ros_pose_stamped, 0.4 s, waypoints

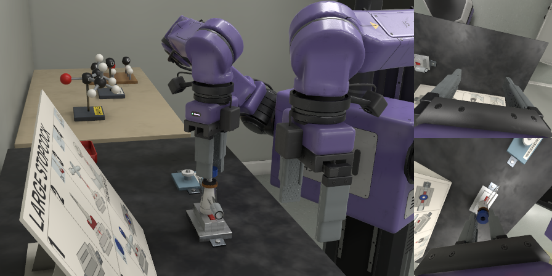R 473 -36 118, 0 0 -100, -98 -21 0, 27. L 556 220 161, 0 0 -100, 48 88 0, 94. Base. Camera 1044 522 444, -67 -67 -32, -71 70 3
right_pose: {position: {x: 0.4733, y: -0.0363, z: 0.1176}, orientation: {x: -0.779, y: 0.627, z: -0.001, w: 0.000}}
right_gripper: {position: 0.0270}
left_pose: {position: {x: 0.5563, y: 0.2199, z: 0.1611}, orientation: {x: -0.246, y: -0.969, z: 0.000, w: 0.001}}
left_gripper: {position: 0.0940}
base: {forward: 0.0000, left: 0.0000, turn_left: 0.000}

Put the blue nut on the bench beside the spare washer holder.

right_pose: {position: {x: 0.4735, y: -0.0363, z: 0.1175}, orientation: {x: -0.984, y: 0.177, z: 0.000, w: 0.000}}
right_gripper: {position: 0.0210}
left_pose: {position: {x: 0.5564, y: 0.2199, z: 0.1611}, orientation: {x: -0.246, y: -0.969, z: 0.000, w: 0.002}}
